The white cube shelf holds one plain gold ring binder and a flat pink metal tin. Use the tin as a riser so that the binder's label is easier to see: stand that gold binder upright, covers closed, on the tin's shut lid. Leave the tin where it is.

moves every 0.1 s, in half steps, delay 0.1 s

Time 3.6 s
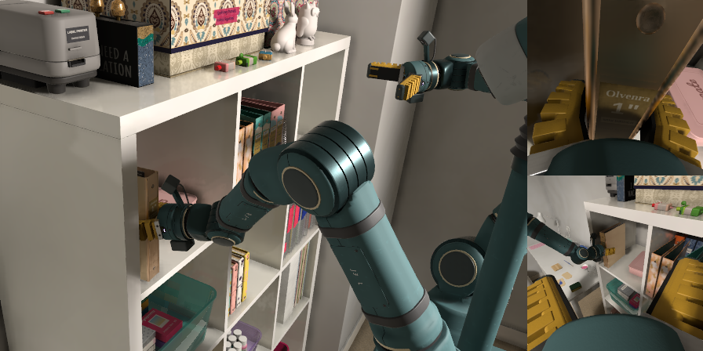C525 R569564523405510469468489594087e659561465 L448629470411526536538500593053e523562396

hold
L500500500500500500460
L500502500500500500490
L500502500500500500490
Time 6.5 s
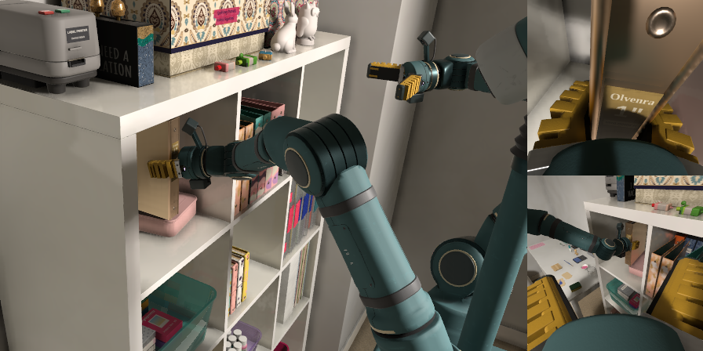C525 R569564523405510469468490594087e659561465 L453614510410526535537500593032e526569422

L507508550
L503512528
L501512513
L502510503
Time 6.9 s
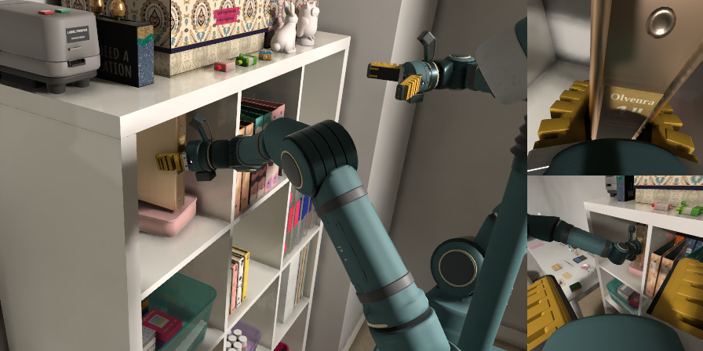C525 R569564523405510469468490594087e659561465 L454616519410526535536500593032e526573429

hold
hold
L500502500
hold
L500502500497500499527
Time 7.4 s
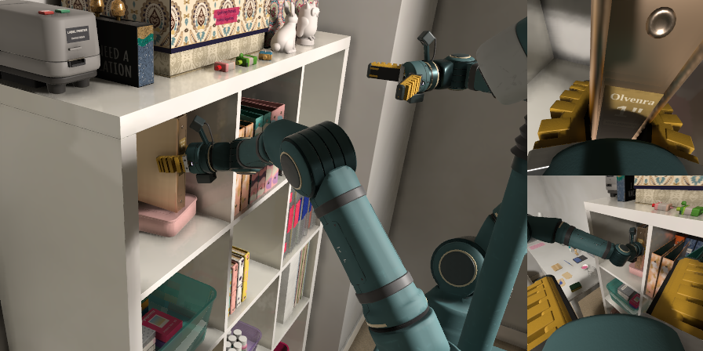C525 R569563523405510469468489594087e659561465 L454617520410526535536499593032e526573429

hold
hold
hold
hold
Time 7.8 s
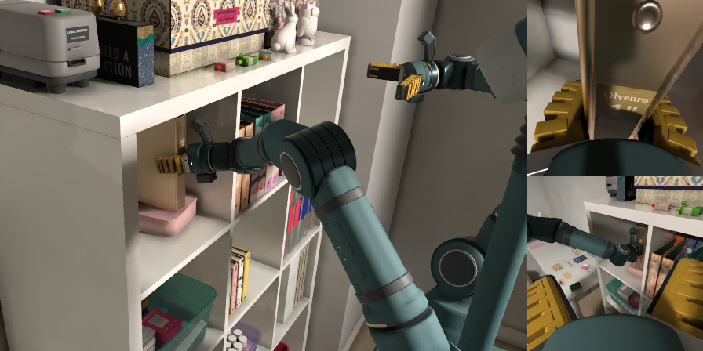C525 R569564523405510469468490594087e659561465 L454617519410526535536500593058e526573429

hold
L503500498
L521500492
L542500484
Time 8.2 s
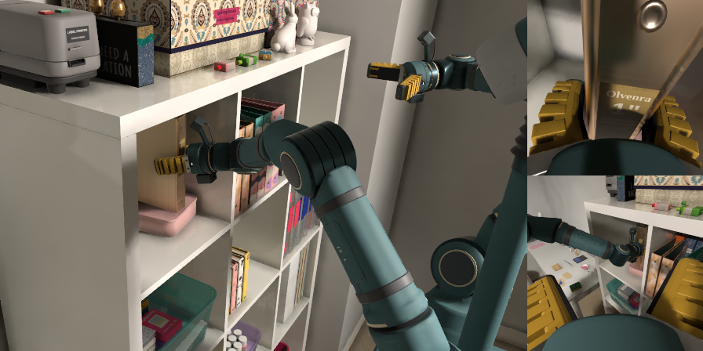C525 R569564523405510469468490594087e659561465 L456618519410526535536501593058e526572428

L563498476500500496500
L572498468495500489500
L569500460492500479500
L565500456491500473529
